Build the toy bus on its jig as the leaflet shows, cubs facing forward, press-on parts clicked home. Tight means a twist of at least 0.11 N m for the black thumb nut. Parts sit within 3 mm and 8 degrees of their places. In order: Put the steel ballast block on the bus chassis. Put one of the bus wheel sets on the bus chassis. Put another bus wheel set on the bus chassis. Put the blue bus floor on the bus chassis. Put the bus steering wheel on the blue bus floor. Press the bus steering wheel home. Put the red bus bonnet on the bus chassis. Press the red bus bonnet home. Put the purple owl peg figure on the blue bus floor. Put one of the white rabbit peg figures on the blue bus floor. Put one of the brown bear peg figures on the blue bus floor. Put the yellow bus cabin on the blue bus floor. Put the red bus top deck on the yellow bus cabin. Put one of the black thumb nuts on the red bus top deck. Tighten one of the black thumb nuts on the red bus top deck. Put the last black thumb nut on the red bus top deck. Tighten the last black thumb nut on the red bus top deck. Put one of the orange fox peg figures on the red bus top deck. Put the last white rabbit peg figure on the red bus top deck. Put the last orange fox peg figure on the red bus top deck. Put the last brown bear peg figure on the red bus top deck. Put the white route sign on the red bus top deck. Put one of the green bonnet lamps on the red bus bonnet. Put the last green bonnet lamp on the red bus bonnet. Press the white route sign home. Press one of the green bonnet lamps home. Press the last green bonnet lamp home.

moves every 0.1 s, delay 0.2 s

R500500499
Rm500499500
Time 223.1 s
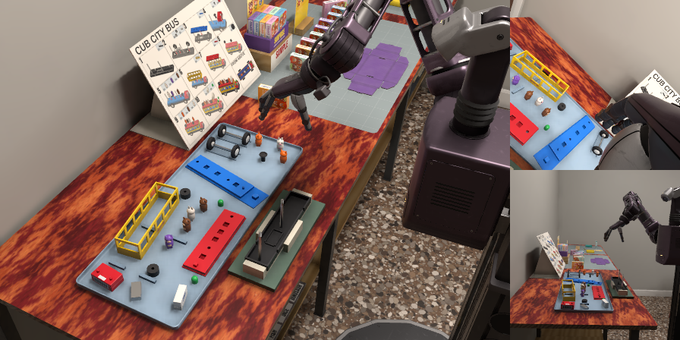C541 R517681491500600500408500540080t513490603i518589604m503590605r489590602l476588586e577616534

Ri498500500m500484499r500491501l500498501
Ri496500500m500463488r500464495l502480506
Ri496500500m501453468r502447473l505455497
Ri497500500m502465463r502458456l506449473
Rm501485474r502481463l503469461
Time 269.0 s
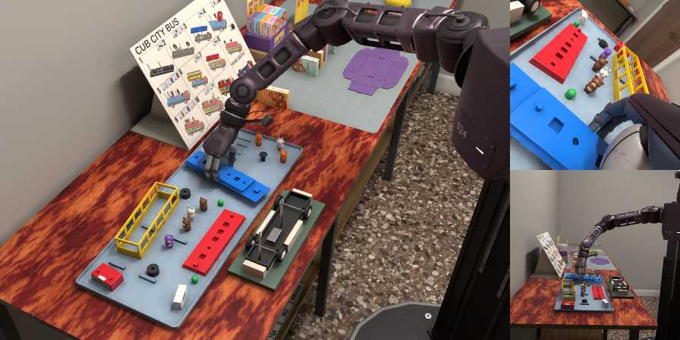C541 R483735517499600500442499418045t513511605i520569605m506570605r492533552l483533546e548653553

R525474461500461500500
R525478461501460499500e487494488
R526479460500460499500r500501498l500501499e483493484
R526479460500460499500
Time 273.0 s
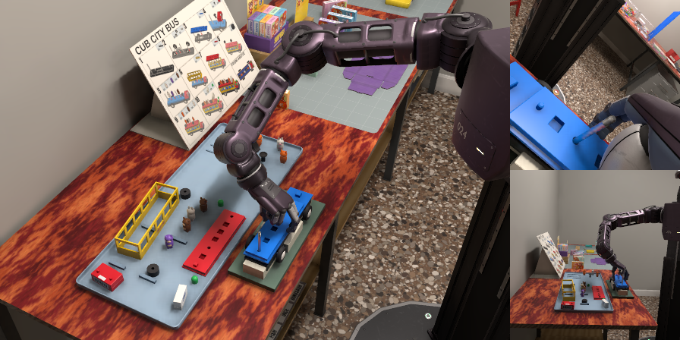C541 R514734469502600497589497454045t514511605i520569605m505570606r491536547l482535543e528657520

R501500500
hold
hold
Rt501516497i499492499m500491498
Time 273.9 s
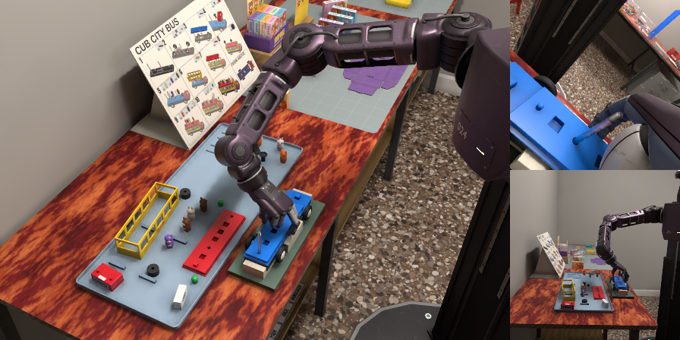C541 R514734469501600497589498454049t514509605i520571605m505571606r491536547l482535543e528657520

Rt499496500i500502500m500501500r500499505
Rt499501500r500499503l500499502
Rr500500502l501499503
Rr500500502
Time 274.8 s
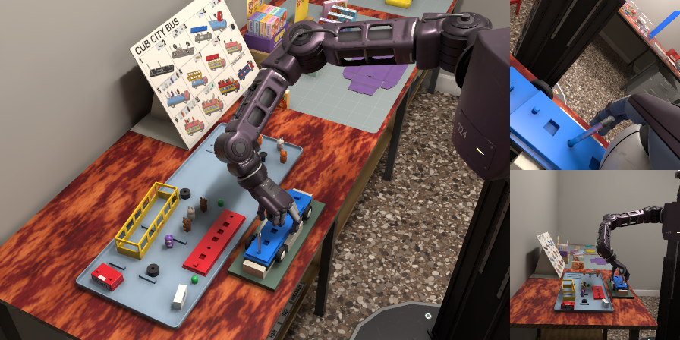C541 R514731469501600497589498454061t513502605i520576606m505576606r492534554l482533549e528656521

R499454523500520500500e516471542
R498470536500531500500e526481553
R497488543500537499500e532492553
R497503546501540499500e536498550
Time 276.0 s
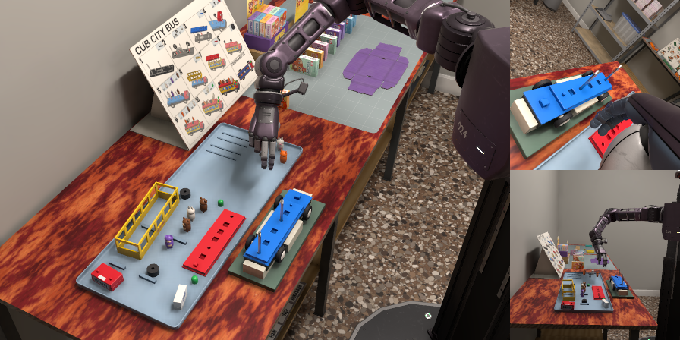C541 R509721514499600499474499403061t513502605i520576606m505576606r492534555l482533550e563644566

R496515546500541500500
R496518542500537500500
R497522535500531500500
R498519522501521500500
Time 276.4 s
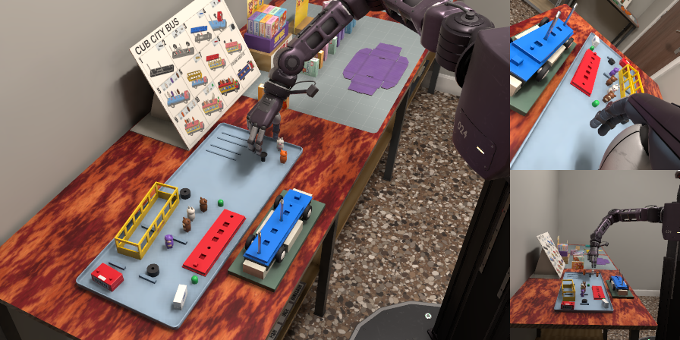C541 R508727532500600499428499431061t513502605i520576606m505576606r492534555l482533550e573645570

R499510510500511500500
hold
hold
hold
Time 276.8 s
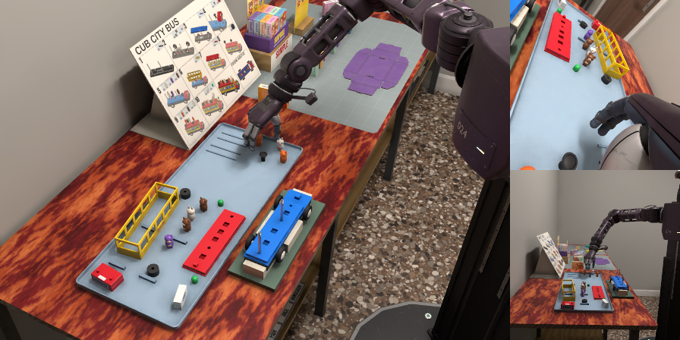C541 R507732539500600499416499446061t513502605i520576606m505576606r492534555l482533550e573645570

R500513499501500499500t500511500i500489500m500489500
R500525499502501499500
R500527499t500510500i500489500m500489500
R500520498t500503500i500495500m500494499
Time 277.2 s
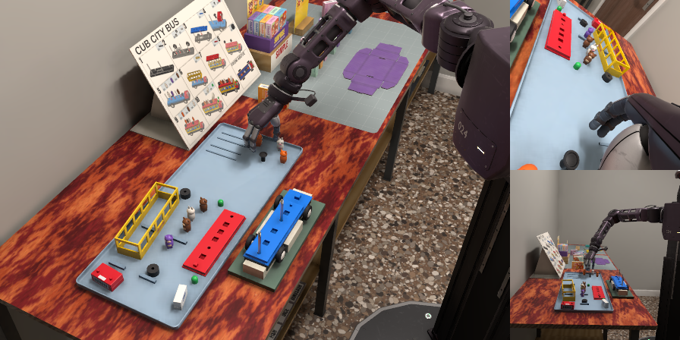C541 R507736539500600500416500446045t513510605i520568606m505568606r492534555l482533550e570646569

R501510498t500503500i500497500
Rt500503500
Rt500506499i500495499m500496499
Rt500502500i500499500m500500501
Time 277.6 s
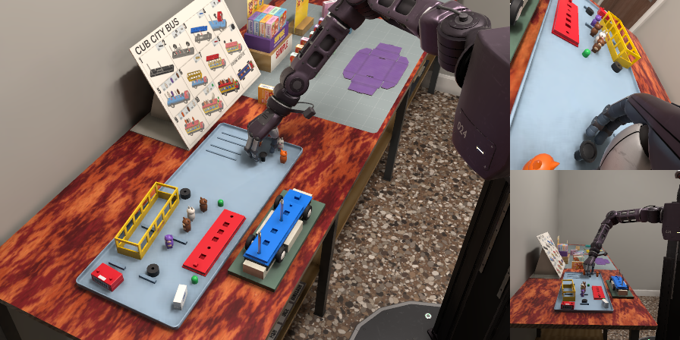C541 R507742539500600501416501446035t513515605i520563606m505562605r492534555l482533550e567648567

Rm500501500
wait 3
R500499497
hold
hold
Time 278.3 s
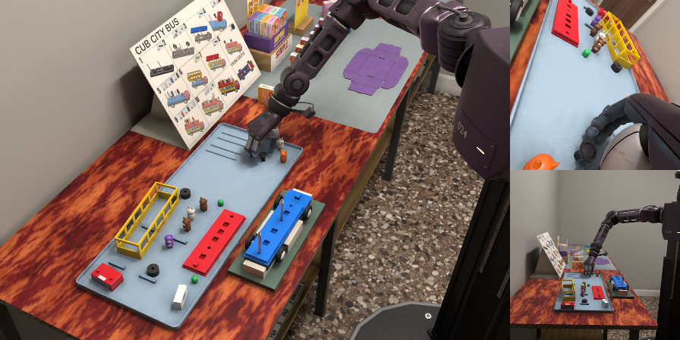C541 R507742539500600501416501446033t513516605i520562606m505562605r492534555l482533550e567648567

hold
Rt500506500i500494500m500496501
hold
Rt500506500i500494500m500495500
Rt500505500i500494500m500494500
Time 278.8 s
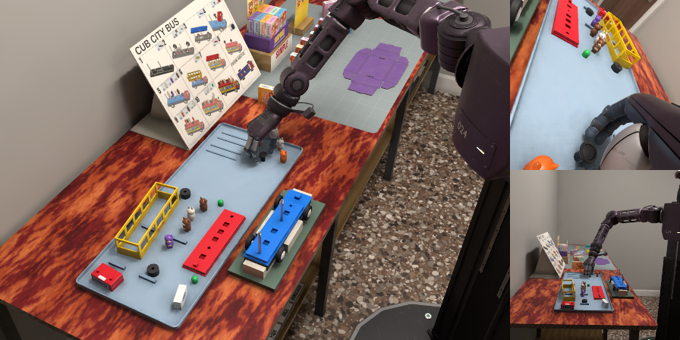C541 R507742539500600501416501446031t513518605i520560606m505562605r492534555l482533550e567648567

Rt500505500i500494500m500494500
Rt500502500i500497500m500494500
Rt500500499i500499499m500494499
Rt500506499i499496499m500498499
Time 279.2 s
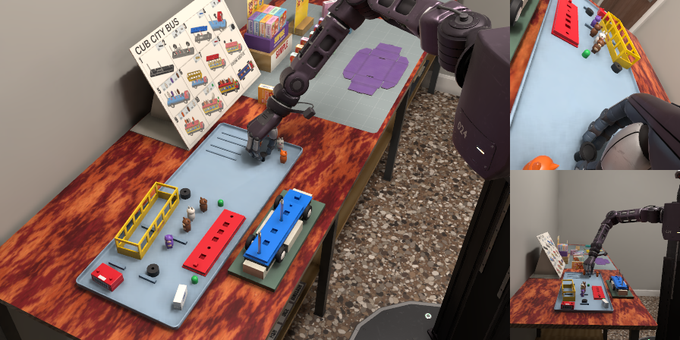C541 R507742539500600501416501446017t513524605i520553606m505554606r492534555l482533550e567648567

R501498498t501510498i499495499r500500498l500500498
R502491495t501509498l501500498
R503483491500501500500t501507498i500496499m500498499r500500497
R506482484500502500500l501501498
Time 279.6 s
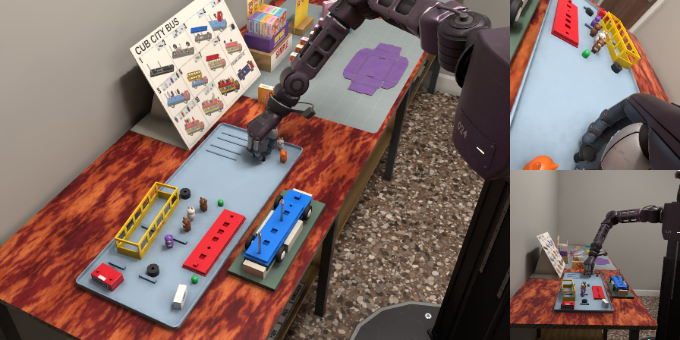C541 R507742539501600501416501446016t512524605i520553606m506553606r492534554l482533549e567648567

R508485478500503500500r500501498
R508488474500503500500
R508489472500504500500
R510488462500505500500i499495499m499497499r500500499l500500499
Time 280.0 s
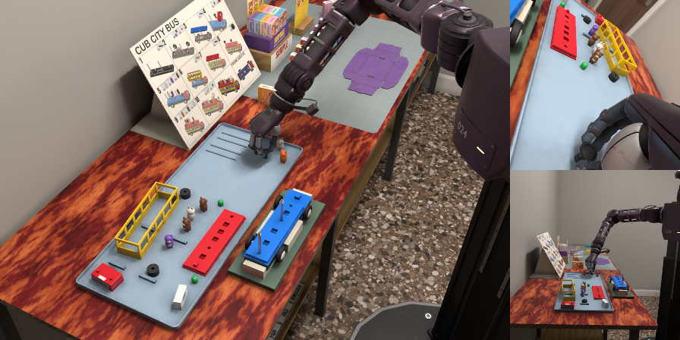C541 R509735533500600501414501448016t512524605i521552606m506553606r492534552l483534547e571646569

R512488454500506500500t501507499e496506497
R514487448499507501500t502508498i499495498
R514488448499507500500r500501499l500500499
R514487448499507500500
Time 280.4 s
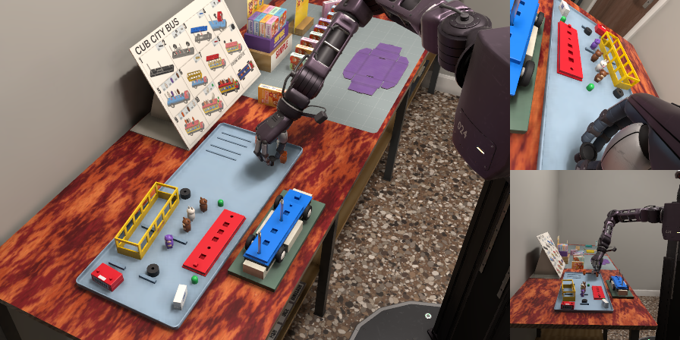C541 R513731517500600501411501454016t512524605i521552606m505553606r492534551l482534546e569648568

R514488448500507500500
R515488448500507500500
R514490451500507500500
R511499464500505500500
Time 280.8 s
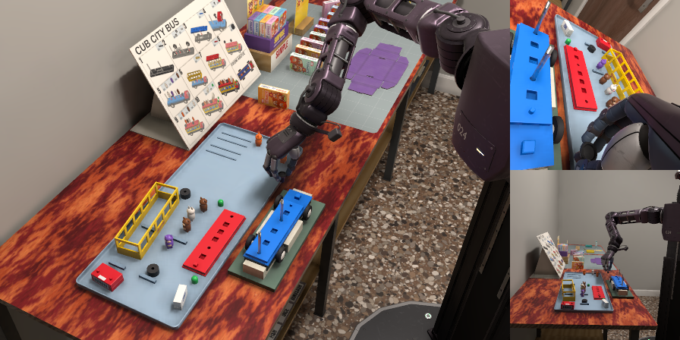C541 R518726497500600500407500463015t513525605i521553606m505553606r492535550l482534545e559653562

R506506478
R503507490500501500500
hold
hold
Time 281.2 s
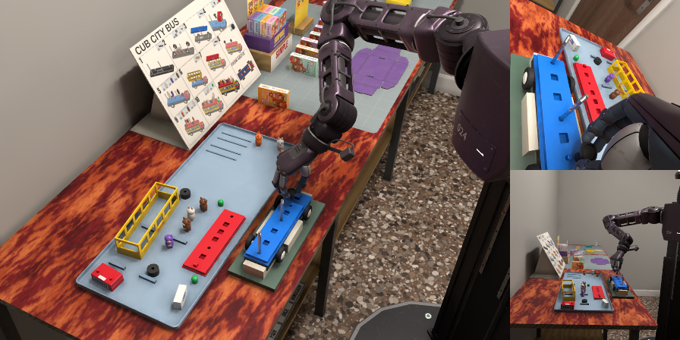C541 R522725485500600500405500469015t513525605i521553606m505553606r492535550l482534545e552657556

hold
hold
hold
R500501500
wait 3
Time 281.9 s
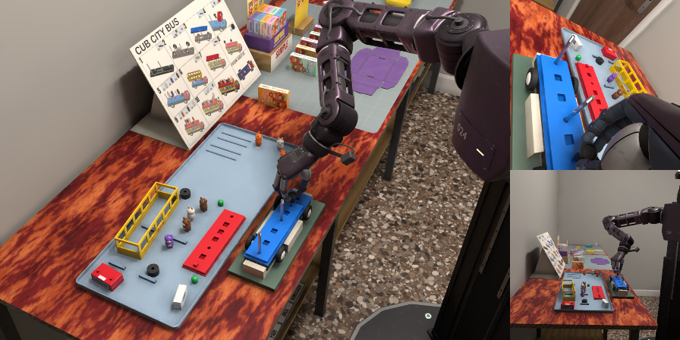C541 R522726484500600500405500469015t513525605i521553606m505553606r492535550l482534545e551658555

R500502500
R499504500t500507498i498494498m501497498
R499505500
R500505499
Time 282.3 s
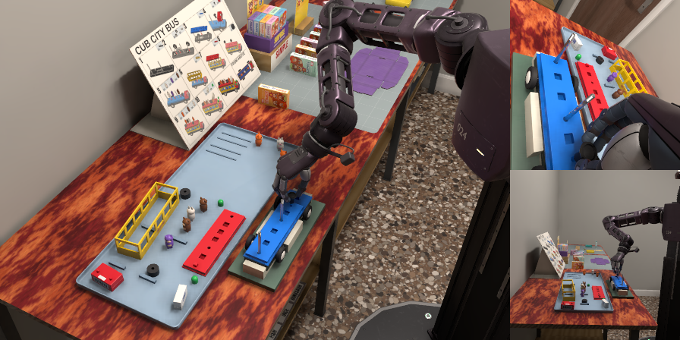C541 R522727485500600500405500469015t513524605i520552606m505553605r492535550l482534545e551658555

R501505499
R501505499t502508498i500496499
hold
hold
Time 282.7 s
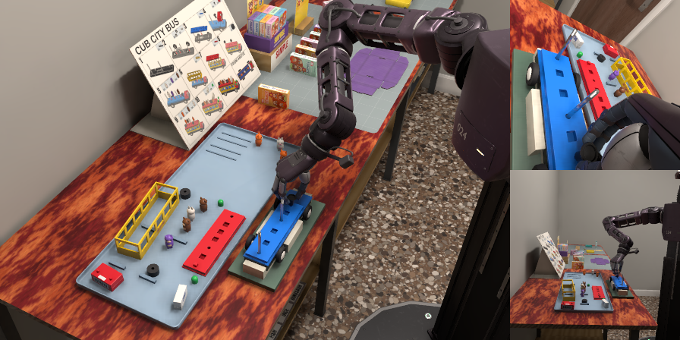C541 R522729485500600500405500469015t512524604i520552605m506553605r492535550l482534545e551659555

hold
R500496499501500499500
R500493499502500498500
R500494498
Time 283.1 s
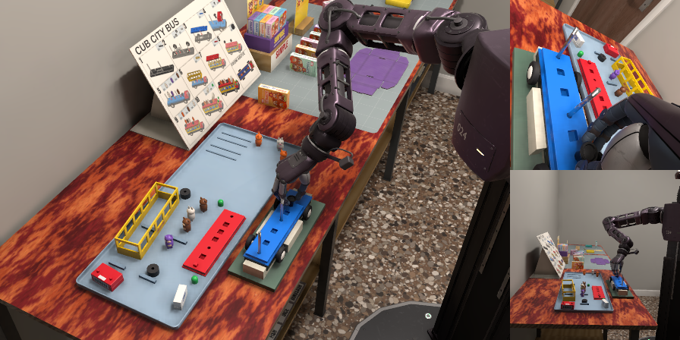C541 R522729485500600500405500469015t512524604i520552605m506553605r492535550l482534545e551659555

hold
hold
hold
R500500499501500499500
R500500499503500498500
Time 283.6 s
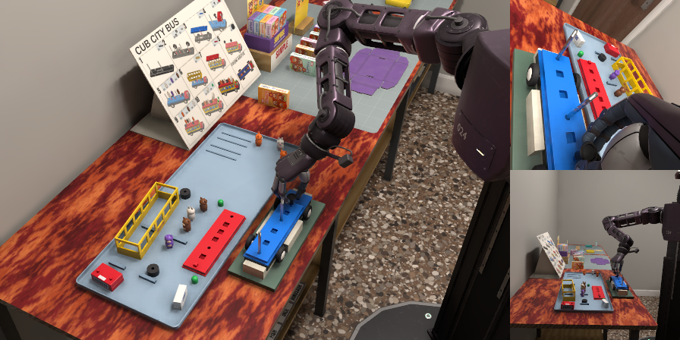C541 R522728484502600501405502469015t512524604i520552605m506553605r492535550l482534545e550659554

R500501499
R500501499
R500501499
hold
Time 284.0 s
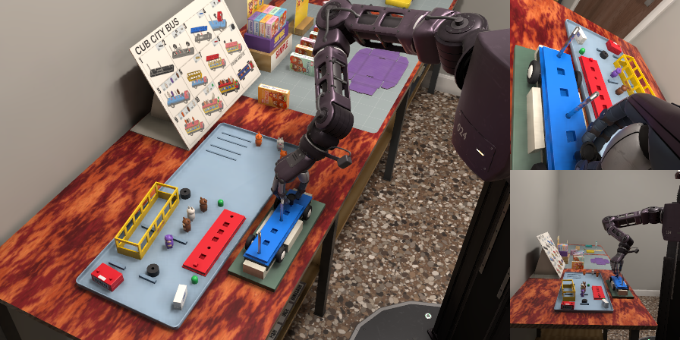C541 R522728484504600504405505469015t512524604i520552605m506553605r492535550l482534545e549659553

R502500499
Ri499495499m499498500
R501501500
R499501500
hold
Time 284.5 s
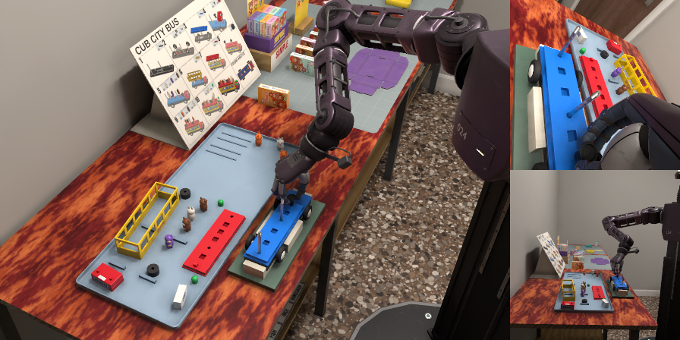C541 R522728484503600504405504469015t512524604i520552606m505553605r492535550l482534545e550659553

R500500498
R501501498
hold
R501502499
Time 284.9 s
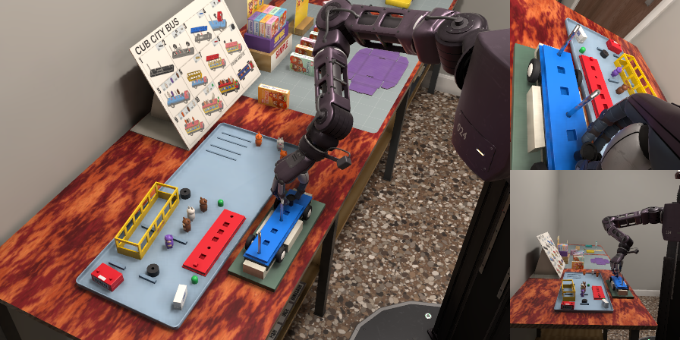C541 R521729484503600504405505469015t512524604i520552606m505553605r492535550l482534545e549659553

R501502499
hold
hold
hold
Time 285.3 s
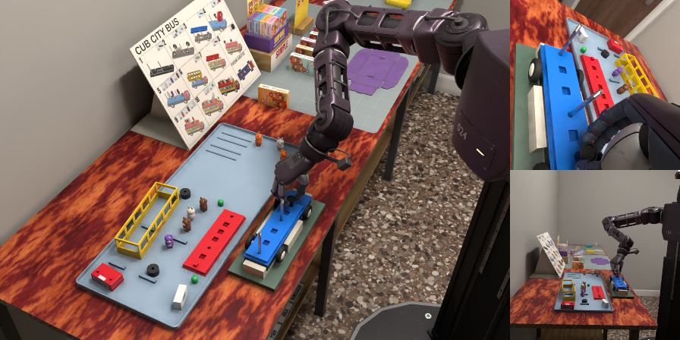C541 R522729484503600504405504469015t512524604i520552606m505553605r492535550l482534545e549660553

Rt501504499i499497499m500499499
R500499500t500499500i500499500m500499500
Rt500498500i500502500m500502500
R500497499t500496500i500505500m500505500
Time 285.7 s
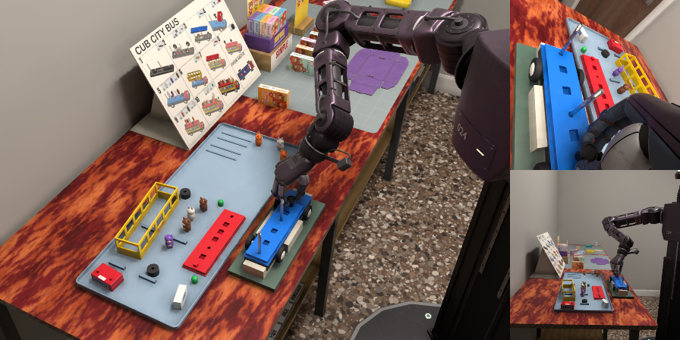C541 R522729484503600504405505469016t512524604i520552606m505553605r492535550l482534545e549660553

R500490498t500495500i500509500m500507500r500500501l500500501
R498484498499499501500t500497500i500507500r500500502l500499502
R491488496497497502500i500503500l500498502
R486498494496495503500r500500502l501499502
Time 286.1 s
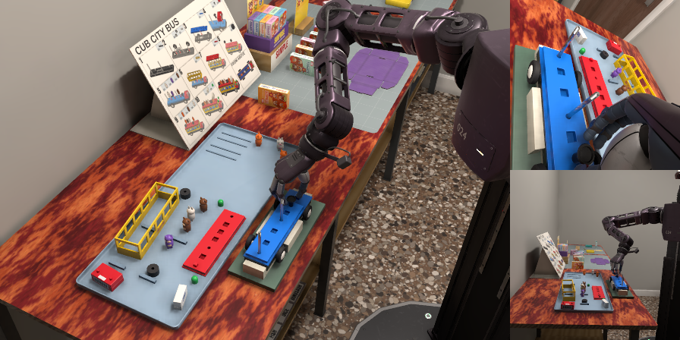C541 R521727484503600504405504469027t512519604i520559606m505558605r492535550l482534546e549659553

R488506495l501499502
R495508497499498501500r500500502
R500508499l500500501
R501509499t501501500
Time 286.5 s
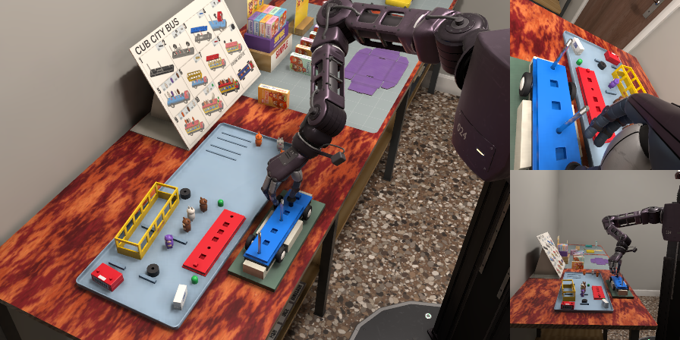C541 R517727483501600500407501464029t512519604i520560606m505560605r492535553l483532548e550658554

R500511500r500499501l500501501
R500513500
R499514500
R499516500t502503501r500499501
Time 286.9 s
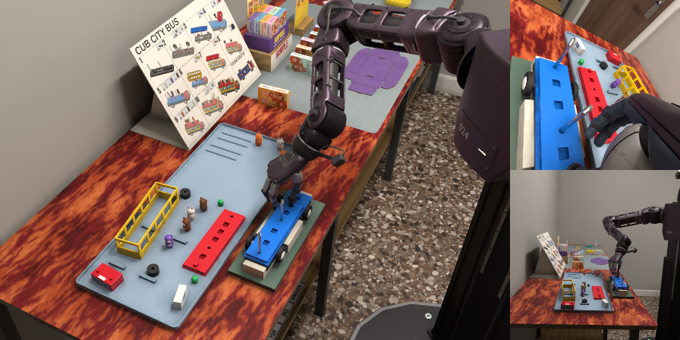C541 R517727482501600500407500464030t511517604i520560606m505560605r492534554l482533549e549659553

R499517501
hold
R499518502t504504502
R499517502
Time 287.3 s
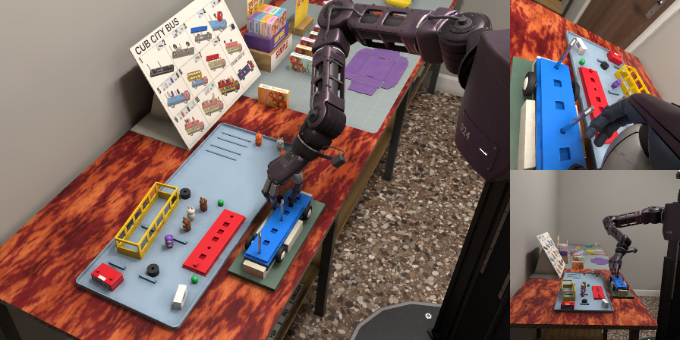C541 R517727482501600500407501464030t511518604i520560606m505560605r492533555l482533550e549659553

R499513502t505504502
R499508502t505504501
R499502501
R499497500t504503500
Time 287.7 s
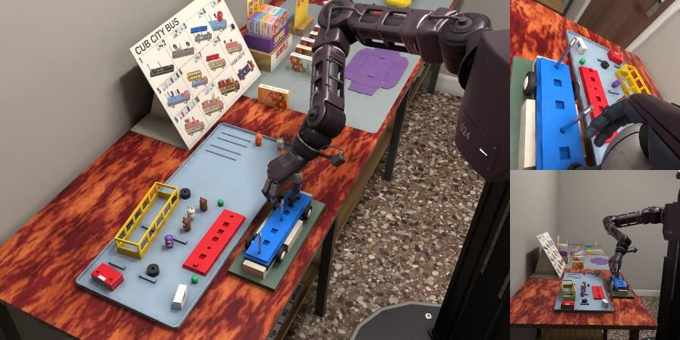C541 R517727482502600500407502464029t512519605i520560606m505560605r492533555l482533550e549658553

R500497499
hold
Rt498498499
hold
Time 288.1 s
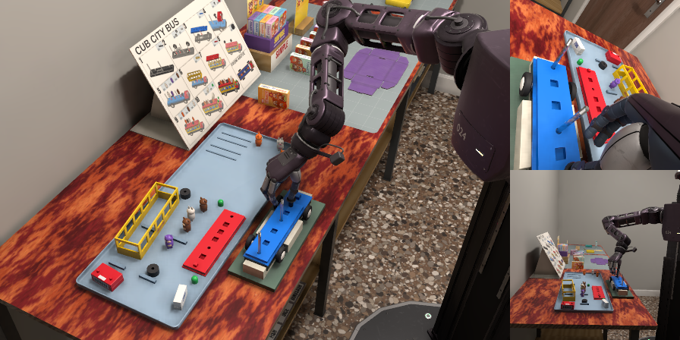C541 R517726482501600500407501464026t516521605i520560606m505560605r492533555l482533550e550658554

hold
R501501499t499499500
R500502499
R500503499
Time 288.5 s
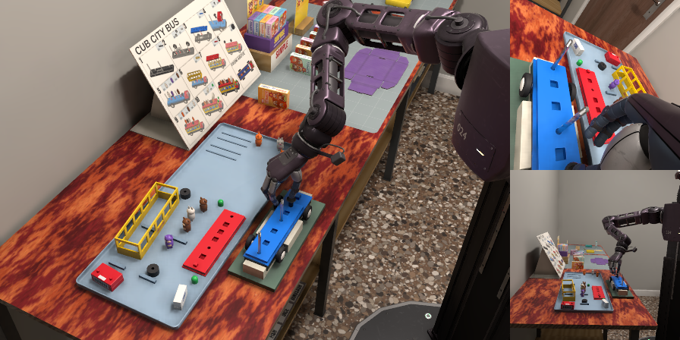C541 R517726482500600500407500464028t513519605i520560606m505560605r492533555l482533550e550658554

R500505499
R501507499t499500500
R501511500
R500514500
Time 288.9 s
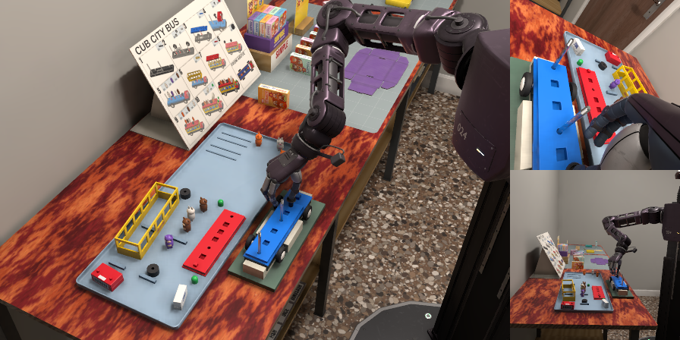C541 R517727482500600500407500464028t513519604i520560606m505560605r492533555l482533550e550659554

R500516501
R499518501
R499520501
R499521502t501501501
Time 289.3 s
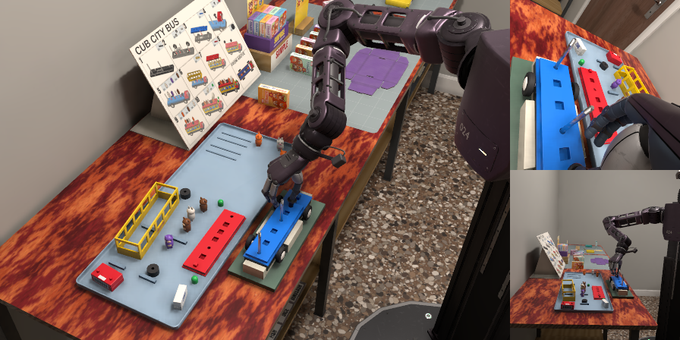C541 R517727482501600500407500464029t512518604i520560606m505560605r492533555l482533550e550659553

hold
R498522503t503501502
R498521502
R498515502
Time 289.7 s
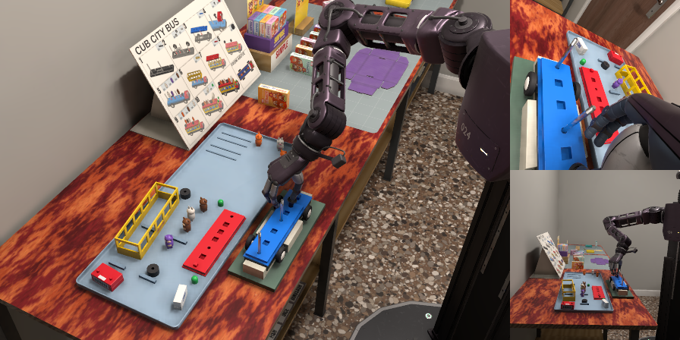C541 R518727482501600500407501464029t511519603i520560606m505560605r492533555l482533550e549659553

R498508503t504501502
R498501502t504501502e502497502
R500496501
R501496499
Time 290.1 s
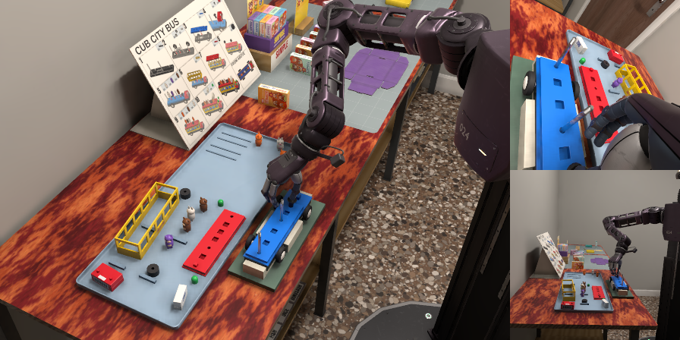C541 R517727482502600500407502464029t514519605i520560606m505560605r492533555l482533550e549658553

R501496499t500501500
Rt498500499
Rt498499499
hold
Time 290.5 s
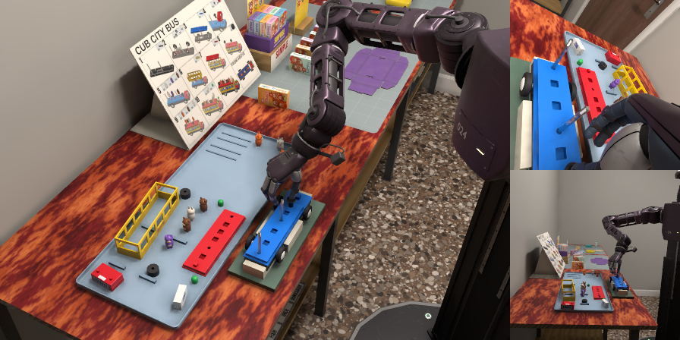C541 R517726483501600500407501464027t514520605i520560606m505560605r492533555l482533550e550658554

R495498501500502500500t499489500i500509500m500510500
R486494506500507500500t500480500i500519500m500520500
R473493511500513501500t500482500
R464497516500517501500
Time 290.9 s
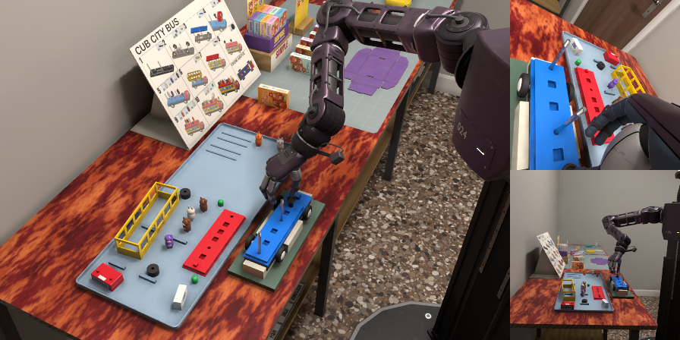C541 R516725483501600500406500466039t513514605i520565606m505566606r492533555l482533550e550657554

R460501517501518500500
R464503515501517500500
R473502510500513500500
R488501505
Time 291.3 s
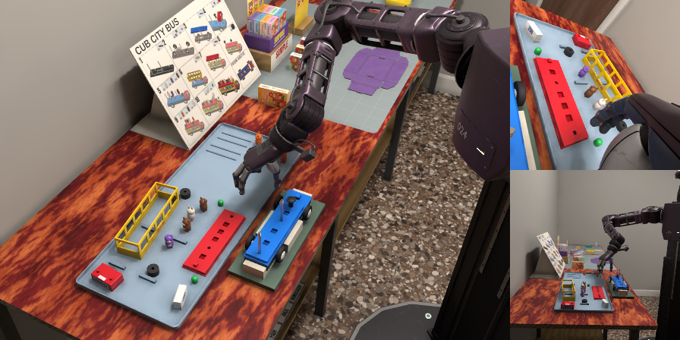C541 R500725490500600500400500490067t513499605i520579606m505580605r492533555l482533550e547657552

R497500501
hold
hold
B501501500
B504504500
